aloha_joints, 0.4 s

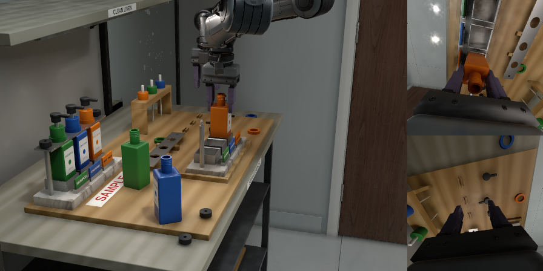R joints -6 1 22 88 -19 -81 -93, 363 -369 146, 0 0 -100, -100 -1 0, 58. L joints 11 -8 -62 67 -28 -77 0, 253 -139 145, 0 0 -100, 100 1 0, 49. Torso joints 786. Base. Camera -126 1246 580, 28 -90 -34, -96 -30 0
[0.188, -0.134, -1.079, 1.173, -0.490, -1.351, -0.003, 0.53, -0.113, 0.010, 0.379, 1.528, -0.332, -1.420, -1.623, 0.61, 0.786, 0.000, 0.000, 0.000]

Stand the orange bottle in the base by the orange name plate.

[0.187, -0.134, -1.079, 1.173, -0.490, -1.351, -0.003, 0.69, -0.113, 0.009, 0.379, 1.528, -0.332, -1.420, -1.624, 0.61, 0.786, 0.000, 0.000, 0.000]
